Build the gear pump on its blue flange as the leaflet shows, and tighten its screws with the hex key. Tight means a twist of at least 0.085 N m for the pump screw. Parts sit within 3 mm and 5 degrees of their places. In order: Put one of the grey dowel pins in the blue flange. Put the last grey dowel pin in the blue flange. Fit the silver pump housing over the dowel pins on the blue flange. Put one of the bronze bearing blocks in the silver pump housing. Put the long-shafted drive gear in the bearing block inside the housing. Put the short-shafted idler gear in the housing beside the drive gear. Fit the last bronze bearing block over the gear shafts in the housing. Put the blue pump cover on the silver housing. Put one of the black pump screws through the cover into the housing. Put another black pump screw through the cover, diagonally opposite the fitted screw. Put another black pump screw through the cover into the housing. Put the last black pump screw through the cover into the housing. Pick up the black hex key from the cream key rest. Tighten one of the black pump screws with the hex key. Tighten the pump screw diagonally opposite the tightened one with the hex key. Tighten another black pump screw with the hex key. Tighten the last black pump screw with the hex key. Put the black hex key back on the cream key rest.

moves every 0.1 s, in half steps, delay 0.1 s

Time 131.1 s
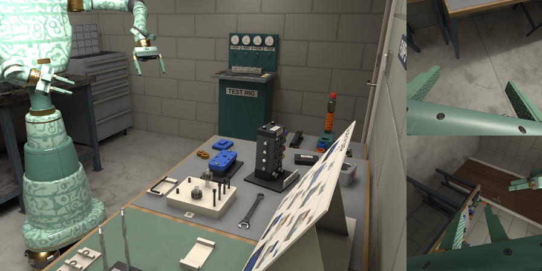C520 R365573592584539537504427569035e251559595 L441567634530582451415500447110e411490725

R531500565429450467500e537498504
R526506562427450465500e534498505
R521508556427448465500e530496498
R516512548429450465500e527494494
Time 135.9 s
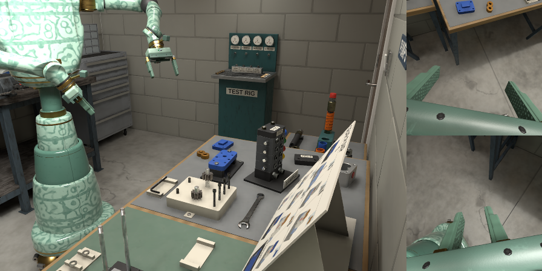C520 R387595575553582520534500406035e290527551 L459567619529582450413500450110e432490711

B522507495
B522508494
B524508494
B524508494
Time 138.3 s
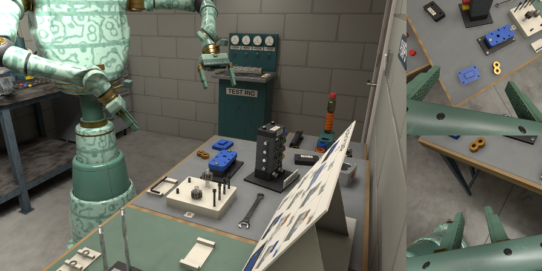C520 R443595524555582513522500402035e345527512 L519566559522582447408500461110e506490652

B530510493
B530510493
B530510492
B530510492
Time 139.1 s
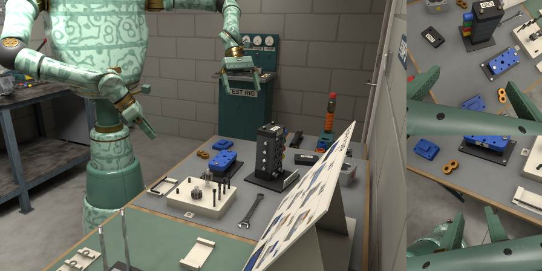C520 R460595506556582510518500402035e360527499 L538567538520582446406500465110e527490633

B527509493
B526509494
B526509494
B525509494
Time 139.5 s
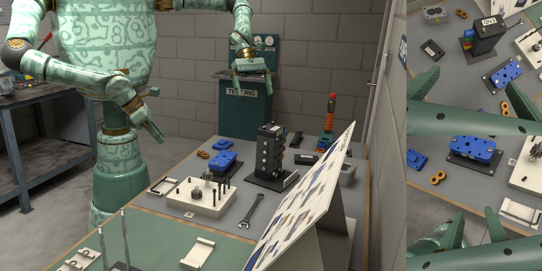C520 R469595496556582509516500401035e370527490 L548567526518582445405500468110e540490620

B525508494
B524508494
B523508494
B522508494
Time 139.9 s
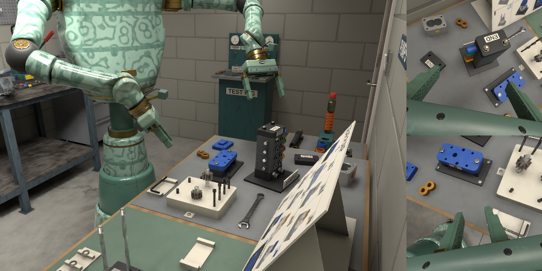C520 R475595488556582508514500401035e375527485 L554567517518582445405500469110e547490613

B521507495
B520507495
B520507495
B519506496
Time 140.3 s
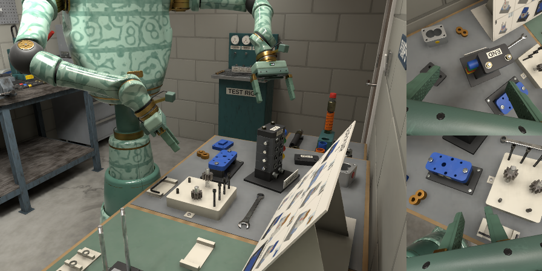C520 R481595481556582507512500401035e381527479 L561567509517582445404500471110e555490604

B517506496
B516506496
B516505496
B514505497
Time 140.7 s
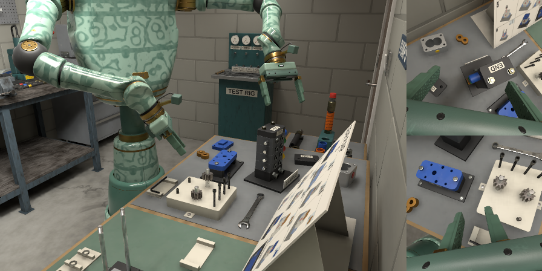C520 R486595475556582506511500401035e386527474 L566567501516582445404500472110e561490597

B513505497
B512504497
B511503497
B509503497
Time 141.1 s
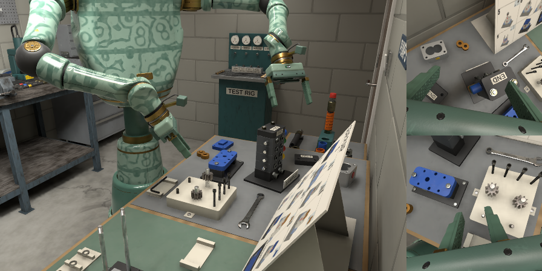C520 R490595470556582506510500401035e390527471 L570567496515582445404500473110e566490592

B508503498
B507503498
B506502499
B505502499
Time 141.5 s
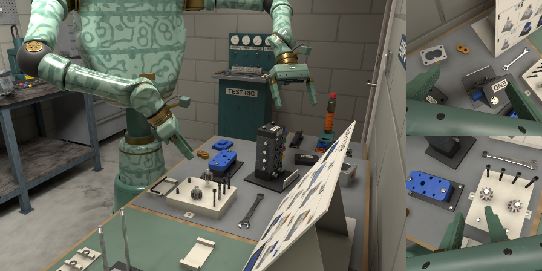C520 R492595467557582505509500400035e392527468 L572567492515582444404500474110e569490588

B504501499
hold
B501500500
hold
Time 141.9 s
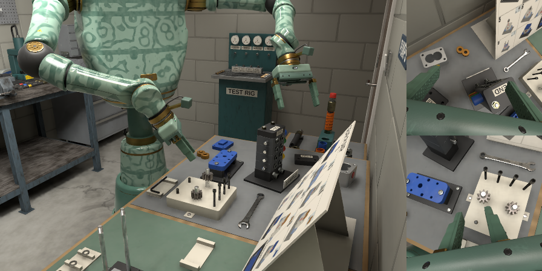C520 R493595466556582505509500400035e393527467 L573567491515582444403500474110e571490587

hold
hold
hold
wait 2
Re499500496 Le501504503
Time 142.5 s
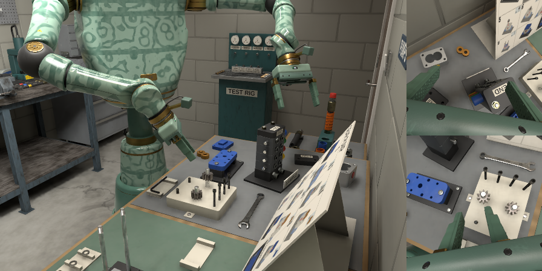C520 R493595466557582505509500400035e393527467 L573567491515582444404500474110e571490587

R500498500 L500498500
Re498506495 Le501506504
Re496510494 Le501508504
Re496512492 Le502512507
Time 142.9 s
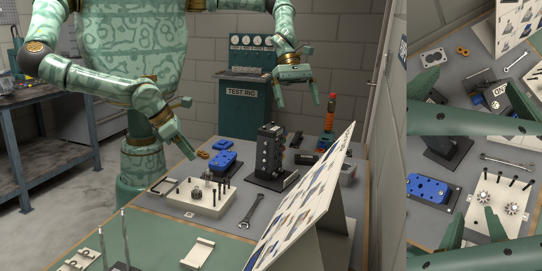C520 R493595466557582505509500400035e393528466 L573566491515582444404500474110e571491587

Re497510490 Le502512507
Re497512490 Le502514507
R499498502e497514490 Le502516507
Re495516490 L500496500e502516507
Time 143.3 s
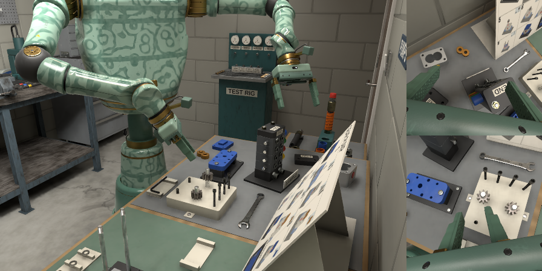C520 R493595466557582505509500400035e392530465 L573567491515582444404500474110e571494588

Re495516490 Le502518507
R500498500e496516488 Le502520507
Re496518488 Le501522509
Re496520486 Le501524509
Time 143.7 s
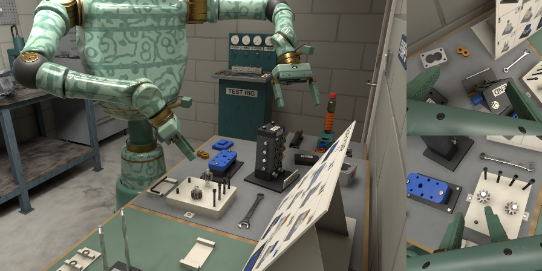C520 R493595466557582505509500400035e391534462 L574566491515582444404500474110e572498590

Re496520486 Le501526509
R500498500e496520486 Le501528509
Re498520487 Le502528507
Re499520485 L499498502e502528507
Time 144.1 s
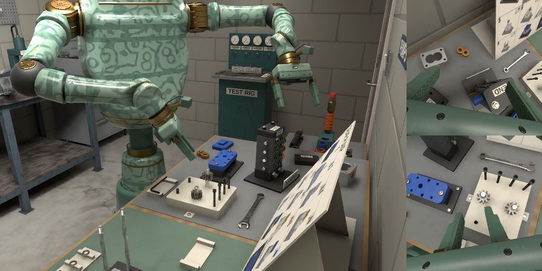C520 R493595466557582505509500400035e390538459 L573566491515582444404500474110e572503591

Re499522485 Le502530507
Re499522485 Le502532505
Re499522485 Le502532505
Re501520485 L498498499e503532503
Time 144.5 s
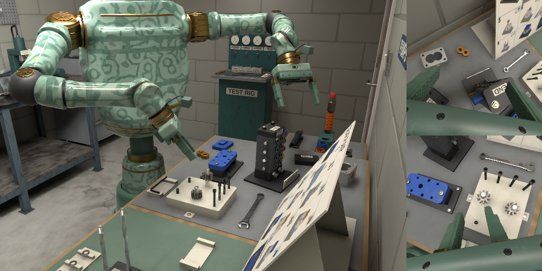C520 R493595466557582505509500400035e390543456 L573566491515582444404500474110e572510593

Re501520485 Le501532503
Re501520485 Le501530503
R500498500e501518484 Le502530501
Re503518484 Le502534501
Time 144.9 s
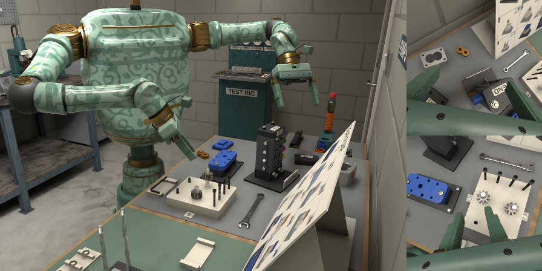C520 R493595466557582505509500400035e390549452 L573566491515582444404500474110e573518594

Re503520484 Le502534501
Re503520484 Le503534499
Re503520484 Le503534499
Re505518485 Le503532497
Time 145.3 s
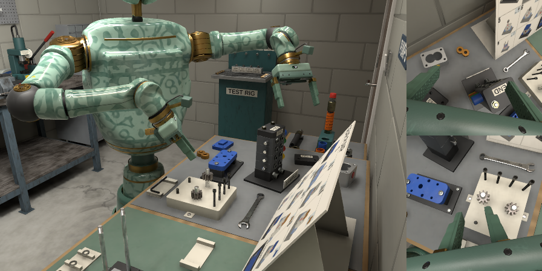C520 R493595466557582505509500400035e391553449 L573566491515582444404500473110e574526593

Re505518485 Le503532497
Re505518485 Le503532497
Re505518485 Le504534495
Re505518485 Le504532495
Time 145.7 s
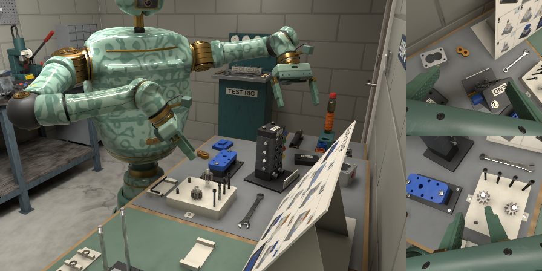C520 R493595466557582505509500400035e392556446 L573566491515582444404500473110e574531593

Re507516485 Le504532495
Re507516485 L499500502e504532493
R499500502e507516485 Le504530493
Re507516485 Le505530491
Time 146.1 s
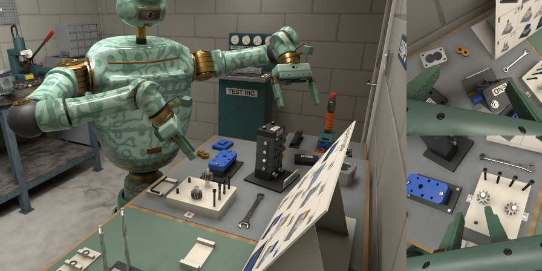C520 R493595466557582505509500400035e393560443 L573566491515582444404500473110e575538591

Re507514485 Le506530489
Re507514485 L498500499e506530489
Re507514485 Le504530489
Re507514485 L500500500e504526489
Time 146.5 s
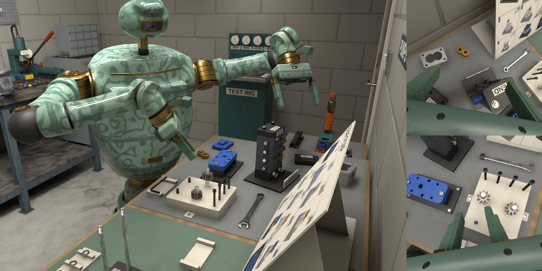C520 R493595466557582505509500400035e395563440 L573566491515582444404500473110e576545589

Re506510489 Le503522491
R499500502e505508491 Le503518492
Re504508493 Le503516492
R500502500e504508493 Le502516494
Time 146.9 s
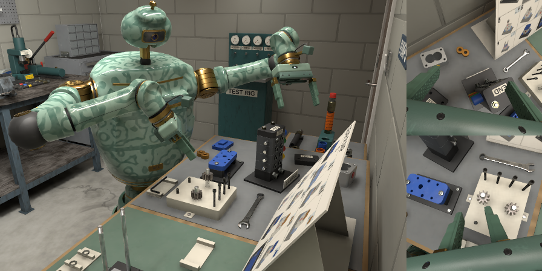C520 R493595466557582505509500400035e396565437 L573566491515582444404500473110e577550587

Re504506495 L500502500
hold
R499500502e501506496 L497500501e501508496
L497502501500502500500e502510494
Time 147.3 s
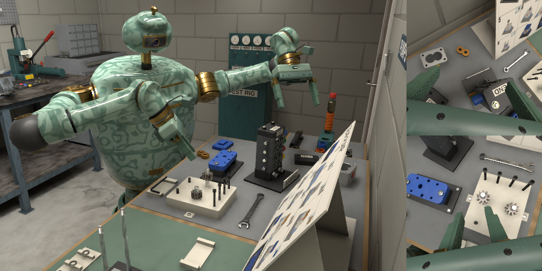C520 R493595466556582505509500400035e397566436 L574566491515582444404500473110e577552586

hold
hold
hold
hold
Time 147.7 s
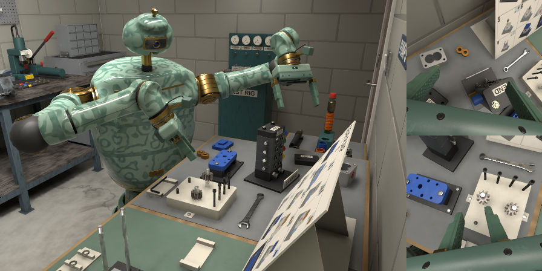C520 R493595466556582505509500400035e397567436 L573566491515582444403500474110e578553586

hold
L500500500
R499500502
R498508512
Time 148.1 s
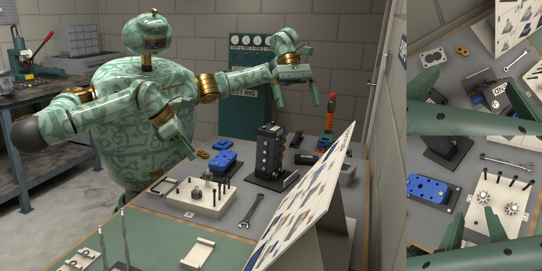C520 R493595466556582505509500400035e397567436 L573567491515582444403500474110e578553586

R497518520500498500500
R498522518
R500522513
R500516506
